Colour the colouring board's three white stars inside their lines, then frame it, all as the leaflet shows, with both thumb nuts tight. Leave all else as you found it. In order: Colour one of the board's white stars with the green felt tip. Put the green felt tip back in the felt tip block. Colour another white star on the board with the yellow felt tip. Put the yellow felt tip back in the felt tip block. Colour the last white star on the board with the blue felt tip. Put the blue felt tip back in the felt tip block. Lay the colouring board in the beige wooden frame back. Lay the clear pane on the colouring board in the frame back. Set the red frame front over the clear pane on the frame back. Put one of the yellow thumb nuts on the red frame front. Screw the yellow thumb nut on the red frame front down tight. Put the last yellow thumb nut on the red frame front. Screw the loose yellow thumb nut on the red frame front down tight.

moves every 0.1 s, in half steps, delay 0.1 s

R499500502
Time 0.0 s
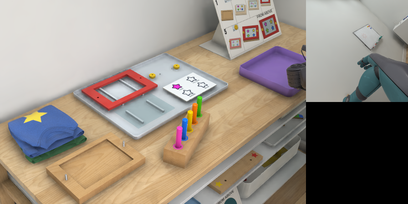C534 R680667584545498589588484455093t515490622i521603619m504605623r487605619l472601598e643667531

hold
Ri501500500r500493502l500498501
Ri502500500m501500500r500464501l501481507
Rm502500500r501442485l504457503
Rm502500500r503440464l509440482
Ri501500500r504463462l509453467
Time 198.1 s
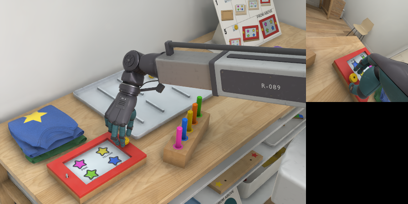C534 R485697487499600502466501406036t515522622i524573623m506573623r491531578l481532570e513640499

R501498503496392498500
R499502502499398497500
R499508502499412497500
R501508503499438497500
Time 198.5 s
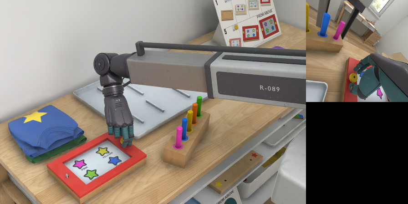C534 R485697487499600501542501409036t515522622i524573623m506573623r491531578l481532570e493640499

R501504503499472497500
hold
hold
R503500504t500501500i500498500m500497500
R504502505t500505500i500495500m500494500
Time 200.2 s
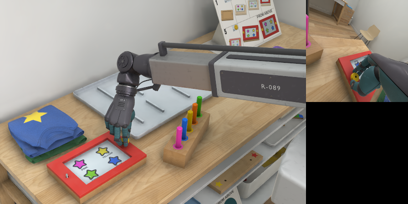C534 R485698487501600500462501408020t516530621i524564623m506565623r492530572l483531563e511641500

R498498504502610501500
R498498504501610503500r500499496l500500497
R498498504502610501500
R498498504502608501500t500512496i499495499r500500496
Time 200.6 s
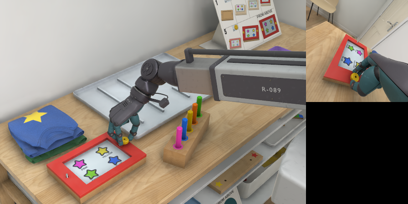C534 R485698487501600500406501466020t515530622i524564623m506564623r492529569l484530559e528640487

R498498504502598501500
R500498504503590499500
R502500505503586499500m500494498r500500497l501501499
R502500505502584501500
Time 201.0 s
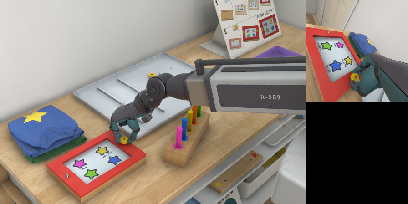C534 R485698488501600499408501538020t515529622i524563623m506564623r492528566l483530557e531639470

R503498506502586501500
R504498505503594499500
R504500502503602499500
R503500499503608499500
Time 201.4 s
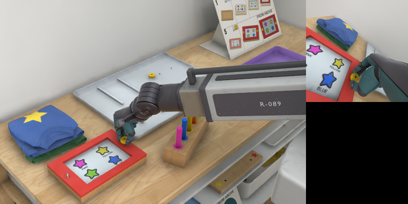C534 R485698488500600499449501586020t515530622i524564623m506564623r492528565l483531556e524639458

R503500499503610499500
R503500499501610498500
R500500500501610498500
R499500502500610500500
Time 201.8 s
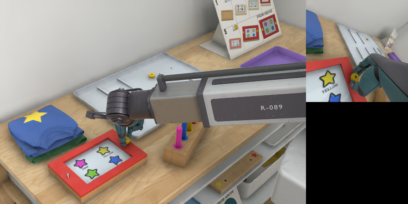C534 R485698488499600500528500596020t514530622i524564623m506565623r492528565l483531556e504641454

R499500502498608499500
R499500502498608499500t503511497
R499500502498608499500
R500500500497596501500
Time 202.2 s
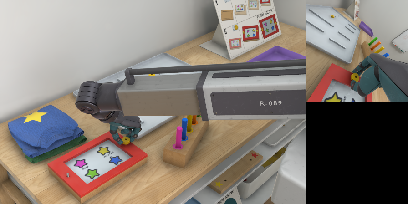C534 R485698488500600502589500545020t514530621i524564623m506565623r492528565l483531556e485642464

R499502502497582501500
R499502502496552500500
R499500502497520501500
R497500501497504501500
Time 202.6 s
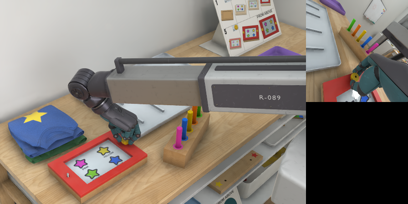C534 R486699488501600501599500488020t515530622i524564623m506565623r492528565l483531556e479642478

hold
Rt500509497m500494498
Rt500503499i500497499m500497499r500500499
R500502500499498502500t500499500i499500500m500500499r500501500
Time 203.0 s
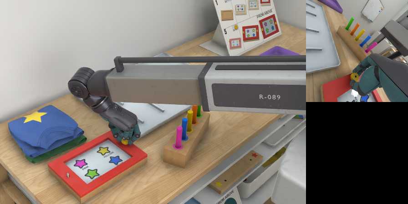C534 R485699488501600500599499486020t516530622i524565623m506565623r492528565l483531556e479642479

Ri500501500m500501500r499500500
R499500502499494502500t500499500r500500499
R499494502499472502500t500499500i500501500m500501500r500500499
R499488502500446500500t500497500i500502500m500502500
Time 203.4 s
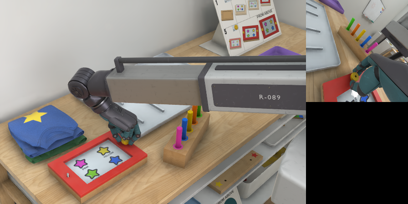C534 R485699488500600500600500490023t516529622i524567623m506567623r492529565l483531556e479642479

R501490503500420500500t500494500i500510500m500506500r500500503l500500502
R501496503500402500500t500494500i500511499m500507499r499501505l499500508
R502500501500394500500i499504499m500504499r500501505l499500506
R502500501500392500500t499498500l499500506
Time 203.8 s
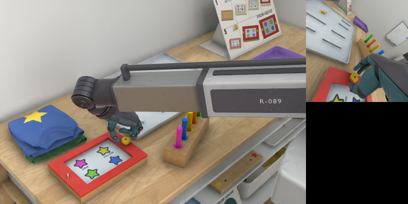C534 R485697488500600500586500551037t516523622i524577623m506573623r492529569l483531561e484641466

R502502501499390502500i500497500r500501503
R501502503499390502500i500498500r499501503l500500506
R503500504500392500500r499501503
R502500505499392502500r500501503l501501504
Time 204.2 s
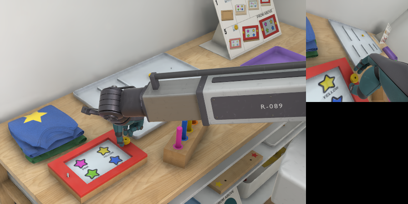C534 R485697487501600500522500598037t515522622i524574623m506574622r491530574l482531566e502640454

R501500507499390502500r500501503
R499498506499390502500l500501502
R498498504498400504500r500500502l500501502
R499498502498408504500
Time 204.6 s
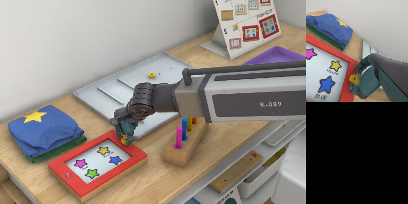C534 R485697488502600500444501583037t515522622i523573623m506574622r491532577l482532569e522638458

R499500502498414504500
R499500502496416503500
R497498501496418503500
R500498500498412504500
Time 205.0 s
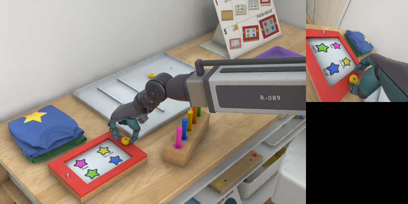C534 R485697488502600500406501533037t515522622i523573623m506574622r492531579l482532570e531638469

R502500501498402504500
R503500504496396503500
R502500505496392503500
R502500505497390501500
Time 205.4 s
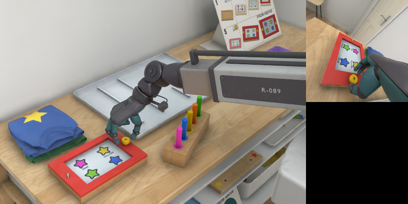C534 R485697487501600502408501461037t515522622i523573623m506574622r492531579l482532570e529639485

R501500503496392498500
R501498503496392498500
R500498504496392500500
R499500502496390498500
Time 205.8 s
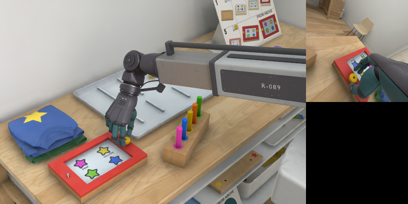C534 R485697487500600502465501406037t515522622i523573623m506574622r492531579l482532570e513640499

R499500502498392499500
R499502502498400499500
R501506503499410497500
R501508503499438497500
